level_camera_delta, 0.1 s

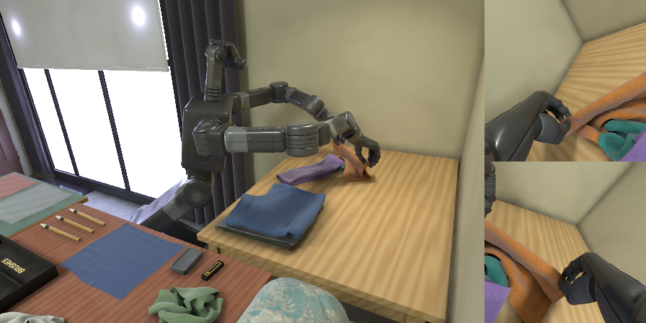R 449 562 1206, 7 100 2, 96 -7 27, 0, tips 22 48 120, 20 64 127, 4 59 126, -12 53 122, -27 55 109. L 395 552 1416, 7 100 2, -94 7 -33, 0, tips 16 -47 121, 22 -62 127, 5 -59 126, -12 -51 122, -28 -53 109. Base. Camera 1413, -3 40 92, 100 7 0

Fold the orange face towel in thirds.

R484509496501499495500t500529482i500471488m500488494r500500500l500500500 L482506495502499495500t504469481i497527487m500515493r500500500l500501500 B500500500
